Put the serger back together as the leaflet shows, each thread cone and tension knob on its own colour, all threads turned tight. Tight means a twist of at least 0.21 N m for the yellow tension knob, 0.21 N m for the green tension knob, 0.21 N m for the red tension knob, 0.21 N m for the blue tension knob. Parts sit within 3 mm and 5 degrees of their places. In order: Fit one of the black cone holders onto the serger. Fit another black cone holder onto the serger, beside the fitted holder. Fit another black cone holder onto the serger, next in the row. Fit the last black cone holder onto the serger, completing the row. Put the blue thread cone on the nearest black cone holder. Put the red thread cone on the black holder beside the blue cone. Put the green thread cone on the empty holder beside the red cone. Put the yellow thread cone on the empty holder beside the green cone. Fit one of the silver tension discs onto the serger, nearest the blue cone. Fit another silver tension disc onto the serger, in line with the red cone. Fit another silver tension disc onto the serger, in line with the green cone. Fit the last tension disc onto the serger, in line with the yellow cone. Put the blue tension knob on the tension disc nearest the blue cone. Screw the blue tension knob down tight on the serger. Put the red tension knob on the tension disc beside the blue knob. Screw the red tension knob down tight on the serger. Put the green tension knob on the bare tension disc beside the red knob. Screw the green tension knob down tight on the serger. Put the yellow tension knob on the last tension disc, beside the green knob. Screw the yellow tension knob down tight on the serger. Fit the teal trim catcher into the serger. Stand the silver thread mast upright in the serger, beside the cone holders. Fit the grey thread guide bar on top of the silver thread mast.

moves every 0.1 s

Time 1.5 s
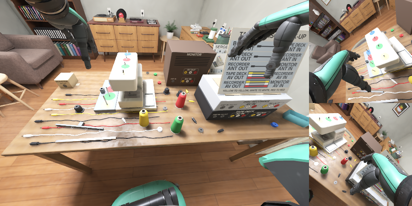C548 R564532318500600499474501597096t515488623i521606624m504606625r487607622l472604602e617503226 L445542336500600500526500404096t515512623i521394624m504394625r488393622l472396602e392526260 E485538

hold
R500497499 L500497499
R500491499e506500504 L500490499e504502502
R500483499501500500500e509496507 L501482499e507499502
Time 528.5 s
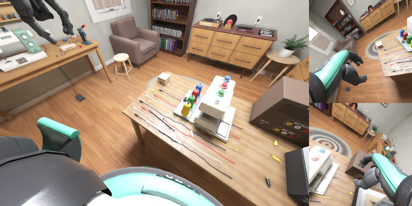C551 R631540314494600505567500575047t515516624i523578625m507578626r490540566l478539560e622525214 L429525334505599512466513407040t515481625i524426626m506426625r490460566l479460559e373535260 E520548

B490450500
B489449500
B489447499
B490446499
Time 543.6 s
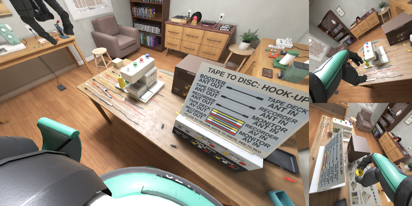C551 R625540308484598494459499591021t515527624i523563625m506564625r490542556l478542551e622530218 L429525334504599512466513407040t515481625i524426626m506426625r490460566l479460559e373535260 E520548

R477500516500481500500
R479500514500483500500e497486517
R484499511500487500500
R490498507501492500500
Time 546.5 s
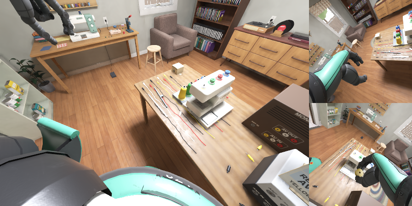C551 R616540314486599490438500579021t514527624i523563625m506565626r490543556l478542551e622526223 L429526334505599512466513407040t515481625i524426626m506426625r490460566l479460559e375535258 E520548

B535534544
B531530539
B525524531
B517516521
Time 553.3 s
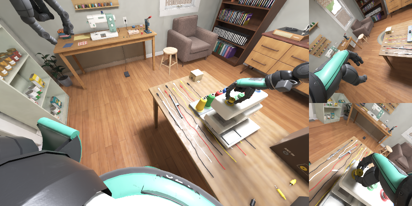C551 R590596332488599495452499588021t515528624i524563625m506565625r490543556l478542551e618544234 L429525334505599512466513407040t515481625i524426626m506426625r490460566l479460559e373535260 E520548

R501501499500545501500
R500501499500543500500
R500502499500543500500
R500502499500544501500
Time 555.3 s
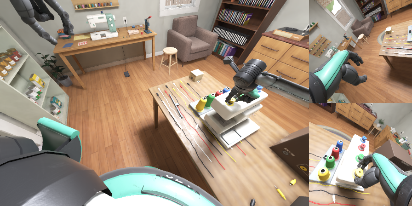C551 R590597332495599511597502525035t515522624i524572626m506571625r490541561l478540555e612546247 L429526334505599512466513407040t515481625i524426626m506426625r490460566l479460559e373535260 E520548

R501498500500489500500r500500502l500500503
R501498501499475499500m501501500r500500502l500500502
R501499501497459497500r500500502
R500499501496448495500r500500502e515489470
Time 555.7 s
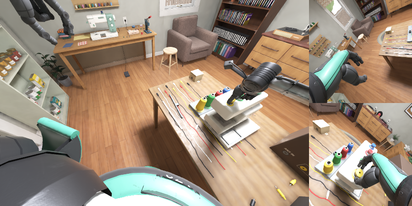C551 R590596332494600505576501564035t515522624i524572626m507572625r490541564l478540558e616545240 L429526334505599512466513407040t515481625i524426626m506426625r490460566l479460559e373535260 E520548

R499499500496444495500r500500502l500500501
R499499500497445495500
R499499500499447496500r500499501e507492479
R499500500500450497500r500499501l501499501
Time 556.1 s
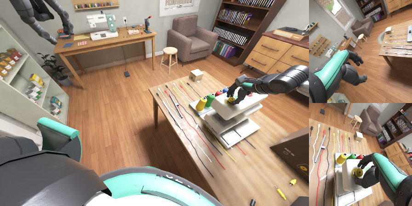C551 R590596332499600499509502600035t515522624i524572626m507572625r490540565l478540559e620541230 L429525334505599512466513407040t515481625i524426626m506426625r490460566l479460559e373535260 E520548

R500499500501453499500
R500499500501455501500
R500498500501455501500
R499499500500454501500e494504518
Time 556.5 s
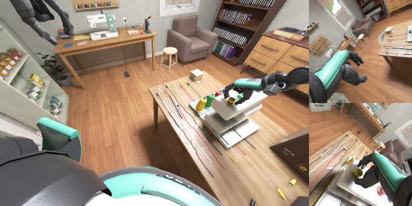C551 R590596332501600499453501588035t515522624i524572626m507572625r490540566l479539560e620542230 L429526334504599512466513407040t515481625i524426626m506426625r490460566l479460559e373535260 E520548

R500500500500452501500
R500499500500448501500
R499500499499445501500
R499499500499444500500
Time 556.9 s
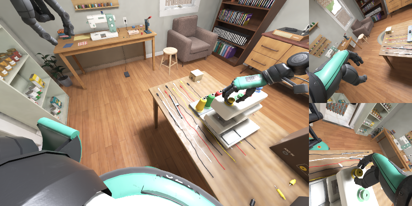C551 R590596332500600500403500524035t515522624i524572626m507572625r490540566l479539560e613545245 L429526334504599512466513407040t515481625i524426626m506426625r490460566l479460559e373535260 E520548

R499499500500448500500t500504500i500496500m500497500e469495550
R499499499500461500500t500505500i500495500m500496500
R500499499499476500500t500505500i500495500m500496500
R500499499499489499500t500499500i500494500m500496500
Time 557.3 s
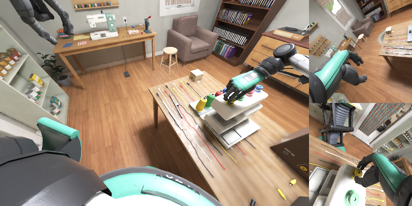C551 R590596332499600500403499476028t516525625i524567626m507569625r490540566l479539560e603543260 L429526334505599512466513407040t515481625i524426626m506426625r490460566l479460559e373535260 E520548

Ri500494500m500496501
Rt499499500i500494500m500496501
Ri500494500m500495500
R500500500499502500500i500499500m500494500
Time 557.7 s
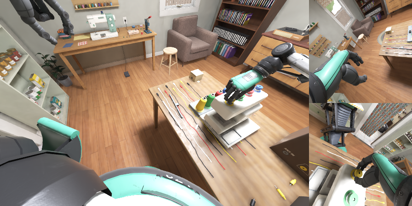C551 R590596332500600500403500474025t515523625i524561626m507564626r490540566l479539560e603543261 L429526334505599512466513407040t515481625i524426626m506426625r490460566l479460559e373535260 E520548

R500500500499509500500m500494499
R501500500500521500500t500508499i499495499m499498499
R502500500500537500500t501514497i499492498m499496497r500500497l500500498
R502500500500550501500t502520495i498490497m499493496e531503452
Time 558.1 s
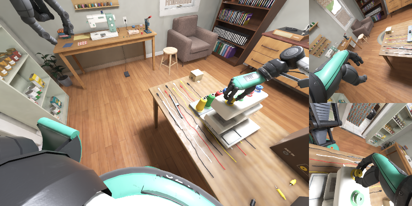C551 R590596332500600499400500503022t514525625i524561626m506563626r490540565l479539559e608544253 L429526334505599512466513407040t515481625i524426626m506426625r490460566l479460559e373535260 E520548

R501500500501556501500t503518495i498490496m500492496r500500497l501500497
R501500500501556501500i498489496m500491496r500500497l501501497e525493449
R501500500501553501500r500500497
R501500500501549501500t504516496r500500497l500500498
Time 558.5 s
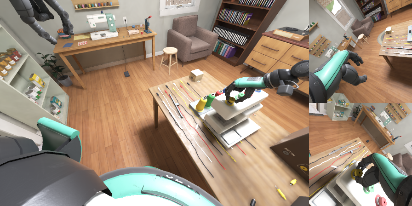C551 R590596332499600499432500573020t514526624i525561626m507563625r491540561l479540555e618542234 L429525334505599512466513407040t515481625i524426626m506426625r490460566l479460559e373535260 E520548

R501500499501546501500r500500497l500500498
R501500499500545501500
R500501499500545500500r499501497l500501498
R500500499500547500500
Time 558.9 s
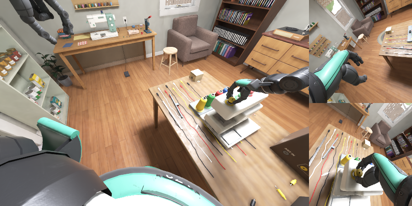C551 R590596332498600500499500600020t514526624i525561626m507563625r490540558l479540553e620539228 L429525334505599512466513407040t515481625i524426626m506426625r490460566l479460559e373535260 E520548

R501500499500549500500
R501501499499552500500t505516496r500501499l500501499
R501500499499555500500
R500500499499557500500
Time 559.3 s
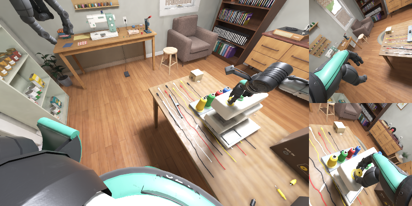C551 R590596332497600500560501580021t515526624i525561626m507563625r490541557l478541552e618541237 L429525334504599512466513407040t515481625i524426626m506426625r490460566l479460559e373535260 E520548

R500500499499556500500i497488496r500502499l500501499e478506544
R500500499499543499500
R499500499499526499500t502513497i498490497m499494498
R499500499499513499500t501505499i499496499m500498499r500499500l500499500
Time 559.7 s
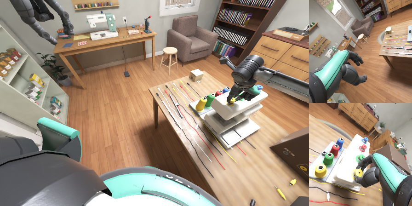C551 R591596332498600501595502531021t516526624i524561626m506562625r490543556l478542551e611544250 L429526334504599512466513407040t515481625i524426626m506426625r490460566l479460559e373535260 E520548

R499500499499507500500t500499500i500501500m500501500l500499501
Ri500501500m500501500
Rt500498500i500502500m500501500
Rt500498500i500502500m500502500
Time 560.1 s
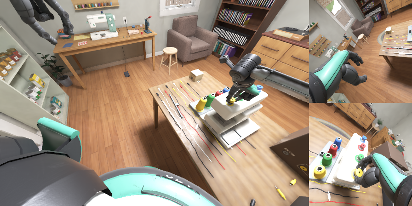C551 R590596332498600500597502525025t515524624i525564626m506565625r490542556l478541552e610544252 L429525334504599512466513407040t515481625i524426626m506426625r490460566l479460559e373535260 E520548

Rt500495500i500505500m500505500r500499501l501500501
Ri500511499m500508500r500499502l500500503
Rt500498500i499508499m500506500r500499506l501498505
Rt500501500i499504499m500503500l500499503
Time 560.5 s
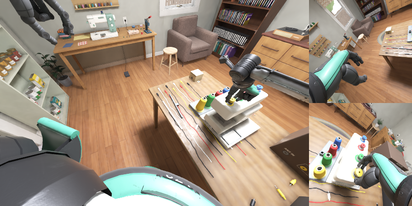C551 R590596332498600500597502525037t515520624i525572626m506572625r490540559l478541554e609544252 L429525334505599512466513407040t515481625i524426626m506426625r490460566l479460559e373535260 E520548

Ri499500500
R501500500500493500500r500500502l500500502
R501500501500484500500r500500502
R500500501500468499500r500500502e515493477
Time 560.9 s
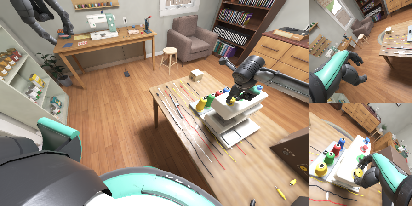C551 R591596332498600500594502535036t515521624i524572625m506572625r490540563l478540557e611544249 L429526334505599512466513407040t515481625i524426626m506426625r490460566l479460559e373535260 E520548

R499500500500453499500r500500502l501500501
R500499499500446500500r500500502l501500501
R500499499500444500500
R499499499501446500500l500499501e512492467
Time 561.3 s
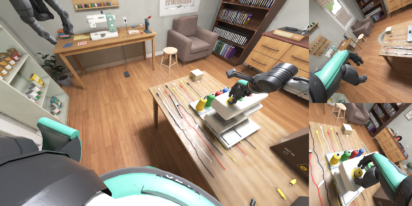C551 R590596333499600498546502589036t515521624i524572625m506572625r490540565l479540559e618541235 L429525334505599512466513407040t515481625i524426626m506426625r490460566l479460559e373535260 E520548

R499500499501450500500
R500499500501453501500e504493487
R500499500501455501500
R500498500501456501500
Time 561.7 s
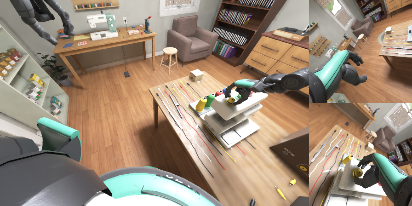C551 R590596332501600499471501596036t515521624i524572625m506572625r490540566l479539559e620539229 L429526334505599512466513407040t515481625i524426626m506426625r490460566l479460559e373535260 E520548

R500500500500455501500
R500499500500454501500
R500499500500451501500
R499499500500447501500
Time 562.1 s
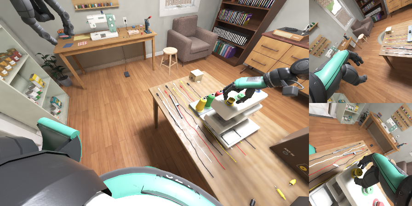C551 R590596332501600500422501563036t515521624i524572625m506572625r490540566l479539559e617543237 L429526334504599512466513407040t515481625i524426626m506426625r490460566l479460559e373535260 E520548

R499500499499444501500e476504548
R499500499499444500500
R499499500500452500500t500505500i500495500m500495500
R499499500499466500500
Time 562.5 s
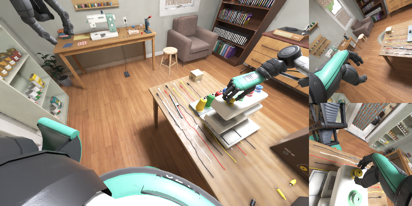C551 R590596332499600501400499491034t515522624i524571626m506571625r490540566l479539559e607543256 L429526334504599512466513407040t515481625i524426626m506426625r490460566l479460559e373535260 E520548

R500499499499480499500t500505500i500494500m500495500
Rt500499500i500494500m500495500
Ri500494500m500495500
Rt500499500i500494500m500495500
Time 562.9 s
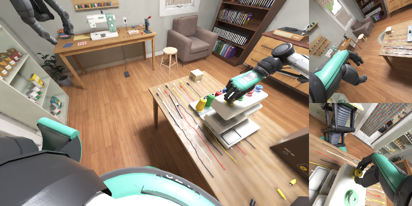C551 R590596332500600500404500474025t515523625i524563626m506564626r490540566l479539559e602543261 L429525334504599512466513407040t515481625i524426626m506426625r490460566l479460559e373535260 E520548

Ri500494500m500499500
R500500500500504500500t500504499i500498499m500498499
R501500500500511500500t500511498i499496498m500495498r500500499l500500499e509498490
R501500500500525500500t501514497i499495498m500494498r500500497l501500497
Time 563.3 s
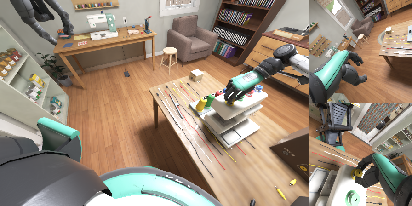C551 R590596332500600500401500485022t515525624i524561625m507563625r490540565l478539559e604543259 L429526334505599512466513407040t515481625i524426626m506426625r490460566l479460559e373535260 E520548

R501500500500542501500
R500500500500553501500t502513497i498493498m499493497r500500497l501501497e532501450
R500500500500556501500t502514496i498492497m499492496r500500497l501501497
R500500500501555501500t502516496i498491497m499491496
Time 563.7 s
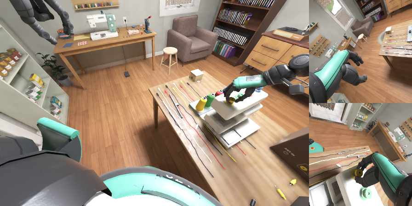C551 R590596332500600499412500547021t515526624i524561625m506563625r490540562l479540555e615543242 L429525334505599512466513407040t515481625i524426626m506426625r490460566l479460559e373535260 E520548

R501499500501551501500r500500497l500500498
R501500500501548501500r500500497l500500498
R501500500501546501500l500500498e506488482
R501500499500545500500
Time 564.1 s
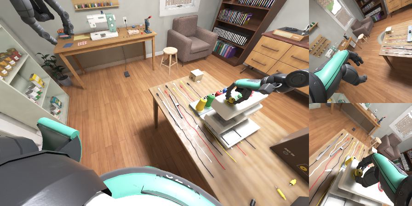C551 R590596332498600500472500596021t515527624i524561625m506563625r491540558l479540552e620540229 L429526334505599512466513407040t515481625i524426626m506426625r490460566l479460559e373535260 E520548

R501500499500545500500r499501498l500501499
R501500500500546500500
R501500500500548500500
R501500500499552500500i498490497r500502499l500501499
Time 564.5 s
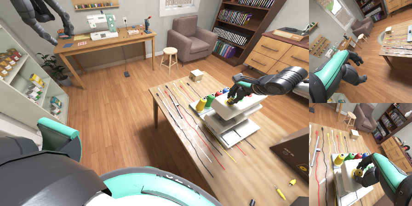C551 R590597332497600500538501592021t515527624i524562625m506563625r490541557l479541552e620539231 L429526334504599512466513407040t515481625i524426626m506426625r490460566l479460559e373535260 E520548

R501500499499555500500
R501500499499557499500
R501500499499553499500
R501500499499539499500e483503531
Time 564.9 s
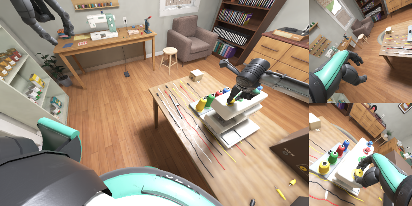C551 R590597333498600502591502540021t515526624i524561626m506563625r490542556l478542551e613543246 L429526334504599512466513407040t515481625i524426626m506426625r490460566l479460559e373535260 E520548

R500500499499523499500t501511497i499493498m500494498
R500500499499512500500t500503499i500498499m500498499
R500500499499506500500t500499500i500501500m500501500
Ri500502500m500502500
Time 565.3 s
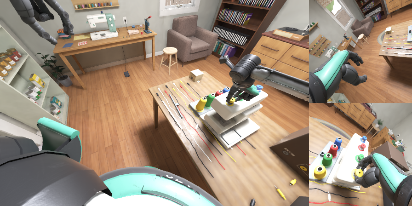C551 R590596333498600501597502525024t515525624i524563626m506564625r490542556l478542551e610543252 L429525334504599512466513407040t515481625i524426626m506426625r490460566l479460559e373535260 E520548

R500500499t500499500i500502500m500502500
Rt500498500i500503500m500502500
Rt500497500i499503500m500503500
R500500500500498500500t500498500m500502500
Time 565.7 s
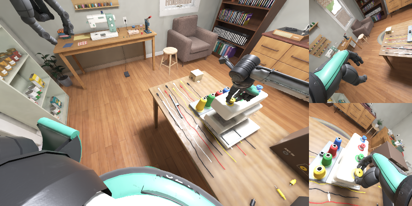C551 R590597332498600501597501525029t515523624i524566626m506567625r490542556l478542551e610543252 L429526334505599512466513407040t515481625i524426626m506426625r490460566l479460559e373535260 E520548

R500499500500492500500t500501500i500504500m500502500r500498502l500499501
R501499500500482500500i500503500r500498506l500498505
R501500500500465500500l500499504
R500500500499451499500t500501500l500499503
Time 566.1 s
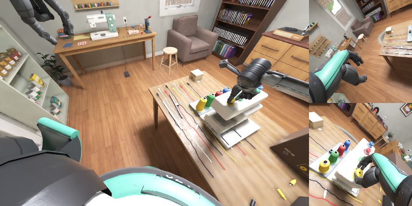C551 R590597332498600500586502551030t515524624i523569626m506568625r490540561l478540555e613542246 L429526334505599512466513407040t515481625i524426626m506426625r490460566l479460559e373535260 E520548

R499499499500445499500r500500502l500500502e519492460
R499499499501444500500r500500502
R499499499501447500500r500500502l501500502
R499499500500450500500m501501500r500500502e507492479
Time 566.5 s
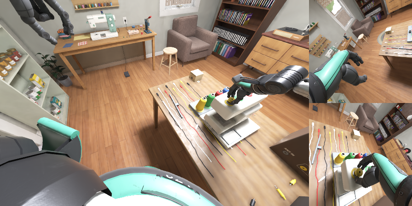C551 R590597332500600499516501599030t515524624i523569626m506568625r490540564l478540557e619540232 L429525334505599512466513407040t515481625i524426626m506426625r490460566l479460559e373535260 E520548

R500499500500453500500r500500502l500500502
R500499500501456501500r500500502l500500502
R500499500501457502500
R500499500500456501500
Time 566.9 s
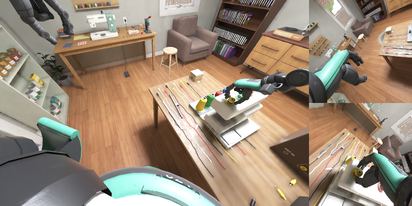C551 R590596332500600499454501589030t515524624i523569626m507569625r490540566l478540559e620539230 L429525334505599512466513407040t515481625i524426626m506426625r490460566l479460559e373535260 E520548

R499499500500454501500l501499501
R499500500500451501500
R500499500500447501500e483505539
R500499500500445500500
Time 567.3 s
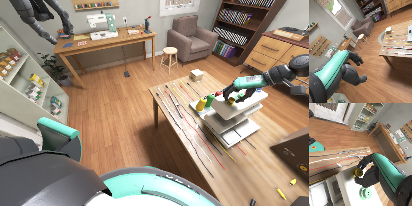C551 R590596332500600500410500544030t515524624i523569626m507569625r490540566l479539560e615542242 L429525334504599512466513407040t515481625i524426626m506426625r490460566l479460559e373535260 E520548

R500499500500444500500i500498500m500499500
R499500499499453500500t500505500i500494500m500495500
R499499499499467500500
R500499499499482499500t500499500i500494500m500495500
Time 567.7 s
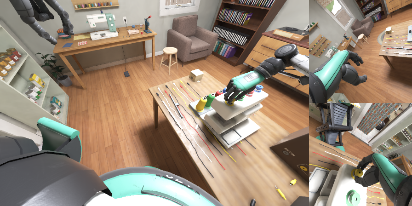C551 R590596331499600501403499477024t516525625i523564626m507565625r490540566l479539560e604542258 L429525334504599512466513407040t515481625i524426626m506426625r490460566l479460559e373535260 E520548

R499499500499493499500t500499500i500494500m500495500
Ri500493500m499500500
Rt500508499i500498499m500499499l500500499
R501500500t500515497i499496498m500496498r500500498l500500498
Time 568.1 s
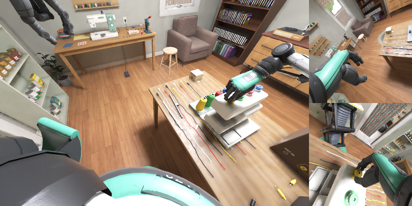C551 R590596332500600500403500474023t516525625i524561626m506564625r490540566l479539559e603542261 L429525334505599512466513407040t515481625i524426626m506426625r490460566l479460559e373535260 E520548

Rt501516496i499496497m500494497r500500497l501500497
Rt501512497i499495498m500495498r500500497
R500500500t501513497i499494498r500500497l501500497
Rm500494498r500500497
